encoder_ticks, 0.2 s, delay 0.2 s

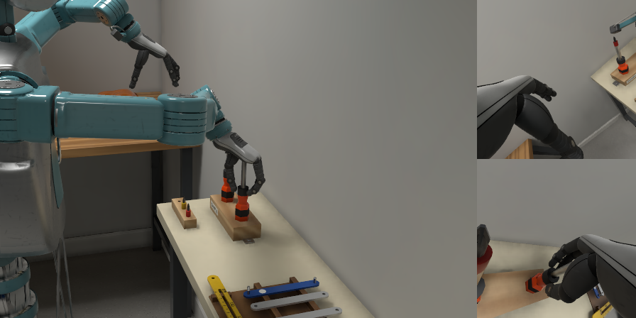R joints 94 16 -99 87 55 -97 116, 558 -105 118, 0 -1 -100, 72 -69 0, 27, tips 9 25 123, 25 68 125, 6 67 124. L joints 126 67 -97 135 78 -82 69, 420 246 292, 0 0 -100, -100 0 0, 96, tips 15 12 123, 21 -106 124, 4 -106 125. Torso joints 320. Base. Camera 91 -1351 705, 32 88 -36, 94 -33 3
3117,2225,924,3037,2669,942,3367,27,9,25,123,25,68,125,6,67,124,3477,2810,948,3581,2933,1112,2830,96,15,12,123,21,-106,124,4,-106,125,320,0,0,2048

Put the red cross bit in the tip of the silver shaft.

3126,2236,927,3055,2670,946,3350,38,14,19,124,24,73,125,7,73,125,3477,2810,948,3581,2933,1112,2830,96,15,12,123,21,-106,124,4,-106,125,320,0,0,2048
